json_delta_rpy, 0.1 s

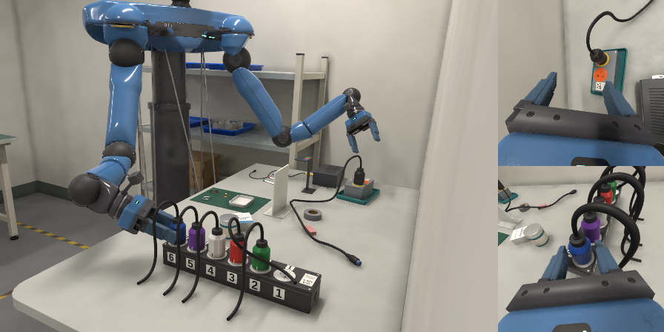R 645 -260 85, 46 77 -44, 86 -51 0, 52. L 488 556 198, 65 -23 -72, -76 -23 -61, 87. Base. Camera 1399 -527 471, -82 51 -27, 52 85 4

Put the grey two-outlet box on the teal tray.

{"right": {"position": {"x": -5.6, "y": -9.1, "z": 5.5}}}
